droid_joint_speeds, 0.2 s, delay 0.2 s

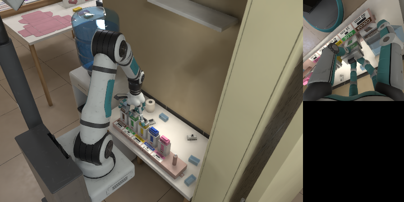R joints -31 28 118 3 35 25, 448 240 163, -2 2 -100, 100 5 -2, 23, tips 0 -24 145, 90 -31 144, 9 15 144, -10 14 145, -100 -33 140. Torso joints 785. Base. Camera -191 -551 1185, 51 53 -68, 74 -68 3

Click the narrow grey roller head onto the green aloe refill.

[-0.01, 0.00, 0.00, 0.00, -0.01, 0.00, 0.96, 0.000, 0.000, 0.000, 0.000, 0.000, 0.000, 0.000, 0.000, 0.000, 0.000, 0.000, 0.000, 0.000, 0.000, 0.000, -0.001, 0.000, 0.000, 0.00]
